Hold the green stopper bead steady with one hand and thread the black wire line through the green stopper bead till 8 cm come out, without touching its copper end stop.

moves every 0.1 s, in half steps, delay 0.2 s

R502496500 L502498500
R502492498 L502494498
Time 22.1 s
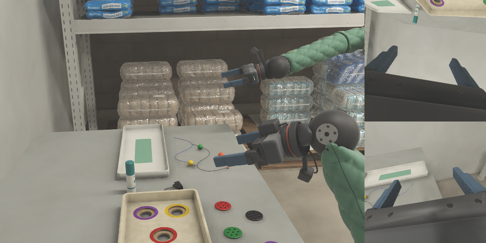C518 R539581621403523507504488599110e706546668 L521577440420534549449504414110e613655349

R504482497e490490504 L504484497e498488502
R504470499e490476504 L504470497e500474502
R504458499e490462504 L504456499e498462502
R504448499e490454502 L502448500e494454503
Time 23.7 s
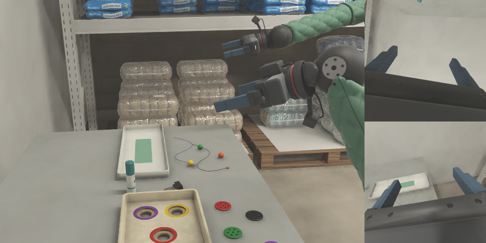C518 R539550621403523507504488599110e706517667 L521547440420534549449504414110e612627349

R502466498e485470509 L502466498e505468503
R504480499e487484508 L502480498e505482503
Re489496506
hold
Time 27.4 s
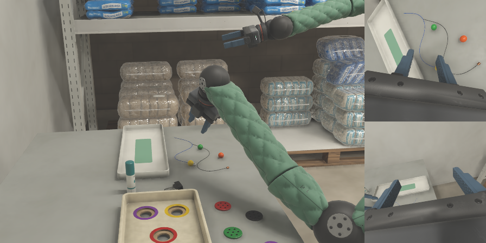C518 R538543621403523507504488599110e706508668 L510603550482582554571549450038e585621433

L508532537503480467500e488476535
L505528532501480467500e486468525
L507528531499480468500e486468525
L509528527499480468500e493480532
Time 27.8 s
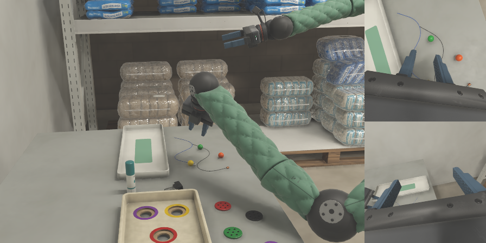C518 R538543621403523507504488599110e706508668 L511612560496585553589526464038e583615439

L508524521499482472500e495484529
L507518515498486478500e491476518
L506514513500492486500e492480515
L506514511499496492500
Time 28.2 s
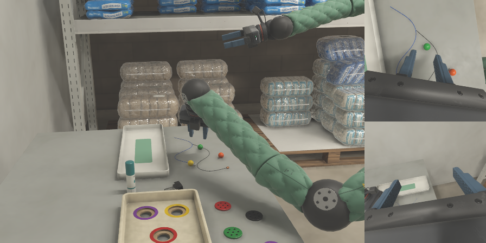C518 R538543621403523507504488599110e706508668 L512618565507585552597507475038e582612442

L505508505500498498500
hold
L502496498
hold
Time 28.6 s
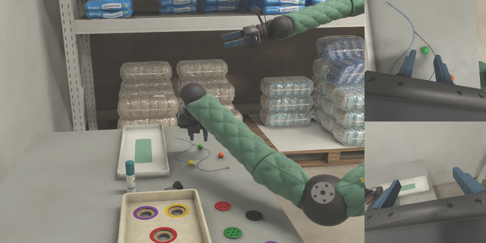C518 R538543621403523507504488599110e706508668 L513621567511585552598500479038e581610443

hold
hold
L502494498
L504492497
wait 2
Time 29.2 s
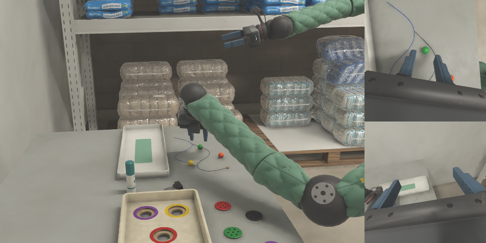C518 R538543621403523507504488599110e706508668 L512621567511585552598500479038e581611443

hold
L504506501500500500494
L505516507
L506528513
L507534517
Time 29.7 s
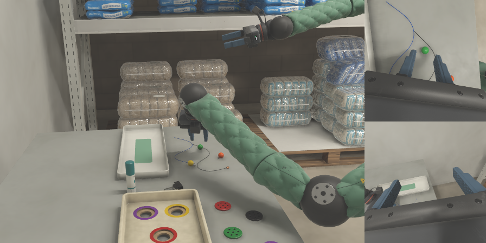C518 R539543621403523507504488599110e706508668 L513622568511585552598500479037e581611443

L507534517
L507526515502500500500
L506514509
L503506504
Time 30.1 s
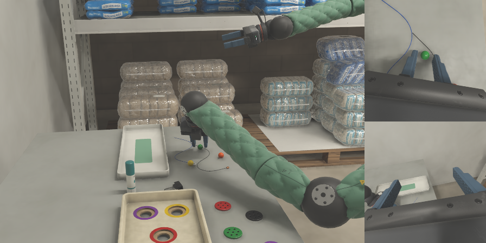C518 R538543621403523507504488599110e706508668 L514629571511585552598500479032e583613445

L502502502
hold
hold
L504494497500500500468
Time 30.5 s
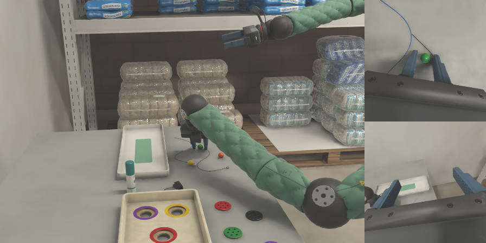C518 R539543621403523507504488599110e706508668 L514631572511585552598500479032e583614446

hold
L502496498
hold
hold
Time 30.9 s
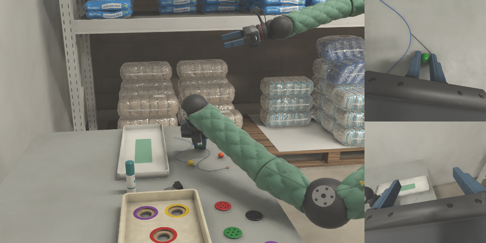C518 R539543621403523507504488599110e706508668 L514631572511585552598500479019e583614446

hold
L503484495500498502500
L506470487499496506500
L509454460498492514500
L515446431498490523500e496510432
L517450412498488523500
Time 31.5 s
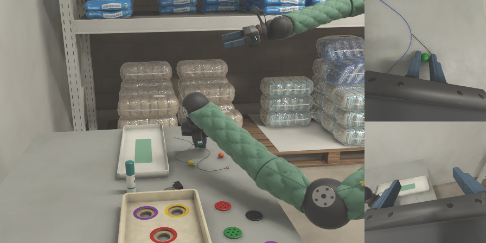C518 R538543621403523507504488599110e706508668 L514628571509585552598502481019e583614444

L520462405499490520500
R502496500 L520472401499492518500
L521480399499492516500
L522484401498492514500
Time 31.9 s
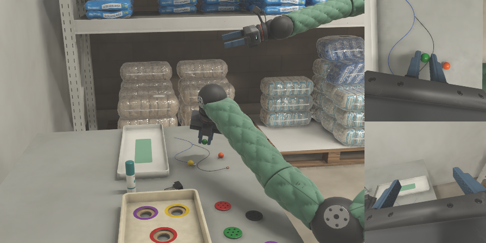C518 R539543621403523507504488599110e706508668 L517619555491585551598517489019e583617425

L522486401498492514500
L522488401500494512500
L519490399500494514500
L521492397500492514500
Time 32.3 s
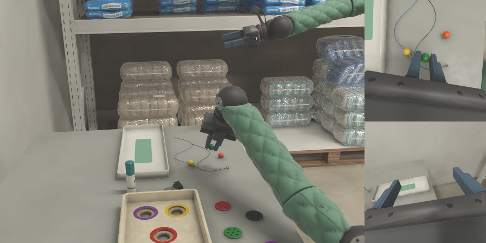C518 R538543621403523507504488599110e706508668 L521616533477584549596529494019e588621404

L521496399500492514500
L521498399498494514500
L519498399498494514500
L519502399501492516500
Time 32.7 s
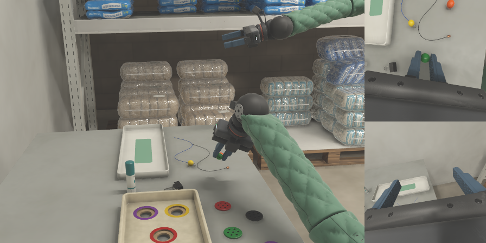C518 R538543621403523507504488599110e706508668 L525615512466581548592539500019e596625384

L521506399501490518500
L521508399501490520500e573518417
L518512406502490522500e576518420
L516516426502490522500e571522439
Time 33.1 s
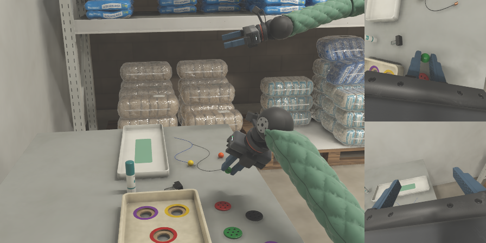C518 R538543621403523507504488599110e706508668 L529615490454576546587550505019e609629366

L512516451501490520500e557524464
L506512475503494516500
R502498500 L502510489502496510500
hold
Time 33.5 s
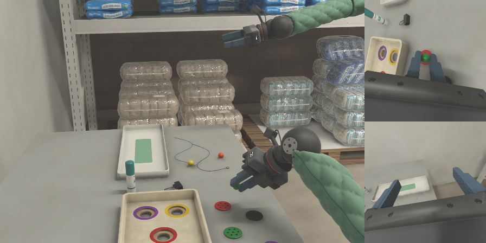C518 R539543621403523507504488599110e706508668 L532619474438566543576563512019e626634351

hold
hold
R504496497 L504498497
hold
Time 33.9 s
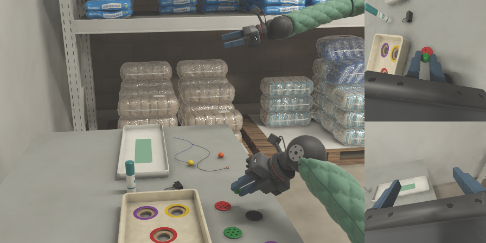C518 R538543621403523507504488599110e706508668 L532620473436564542574565513019e627635351

hold
hold
L502498500
hold
L502498500
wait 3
R501496496498498502500
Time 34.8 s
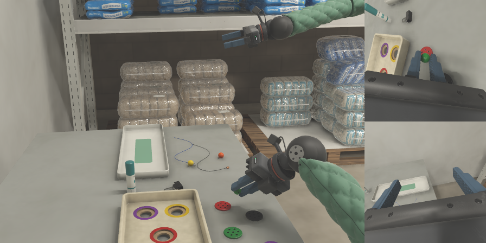C518 R538543621403523507504488599110e706508668 L532620473436564543574565513019e627635351

R498494490496496503500e485504505
R493494485494494503500e479502506
R490492479490492504500e475506506
R487492472489490506500e471514511
R484490468485488507500e467516512
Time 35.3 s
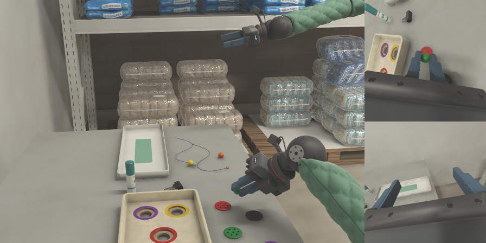C518 R537543620402522504502491600110e705508668 L532620473436564543574565513019e627635351

R481490463483484505500e466516514
R480490457481480505500e462520515
R481492448479478506500e458522515
R482494442476476504500e456524516
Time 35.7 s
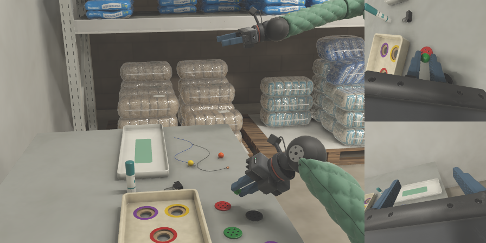C518 R533542613402518493493501600110e700511670 L532620473436564543574565513019e627635351

R484496440476472500500e452526514
R485498436475470498500e450530517
R489504433475470494500e444534516
R492510430476468490500e442532514
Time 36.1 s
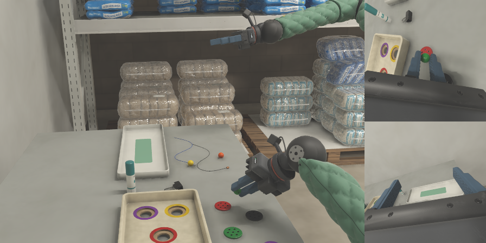C518 R529541602405513473476517595110e693515673 L532620473436564543574565513019e627635351

R494514430477466486500e439532512
R498520429479466481500e437534513
R502526427480464477500e433536511
R506536428483464470500e429540510
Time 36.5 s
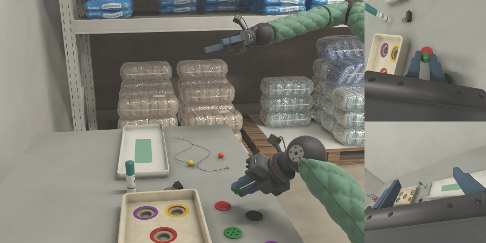C518 R526544588414512450457536583110e683521676 L532620473436564542574565513019e627635351

R509544432486466466500e428542508
R510548441490470463500e432536505
R513554445495472460500e430538504
R514560451501476457500e425544501
